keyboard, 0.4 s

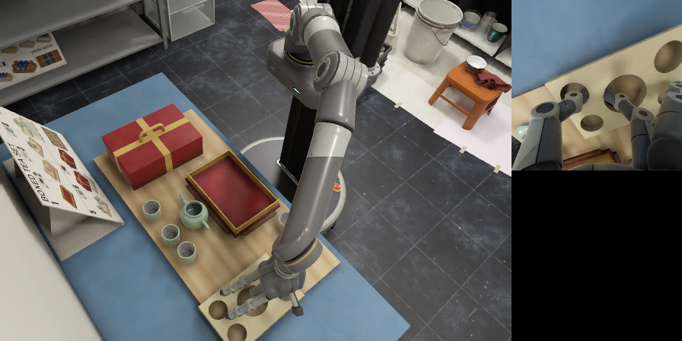R 124 1049 358, -8 100 -2, -96 -8 -28, 23, tips 0 -25 176, 30 121 160, 0 21 179, -30 121 160. Camera 1909, 6 81 58, 100 -8 0

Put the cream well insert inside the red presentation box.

> r4 x19 thumb 0 23 -9 index 0 -13 10 middle 0 -33 -15 ring 0 -13 10
